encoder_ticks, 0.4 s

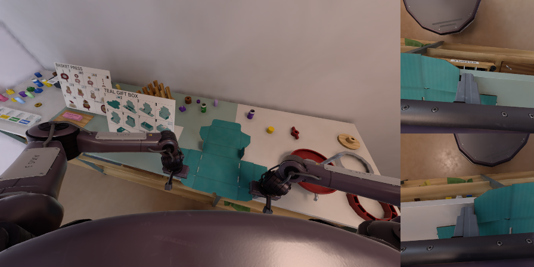R joints 47 73 -91 126 -58 -33 147, 256 -263 20, 0 1 -100, 25 97 0, 0. L joints 69 34 -106 107 -69 -24 147, 344 108 19, -1 1 -100, 25 97 0, 0. Torso joints 798. Base. Head 0 54. Camera 127 -1 699, 58 0 -81, 0 -100 0
2582,2882,1007,3477,1383,1669,3720,0,2836,2432,844,3270,1264,1772,3723,0,798,0,0,2048,2047,2665

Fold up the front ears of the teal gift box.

2610,2871,974,3478,1399,1671,3726,0,2829,2430,850,3273,1276,1771,3721,0,798,0,0,2048,2046,2664
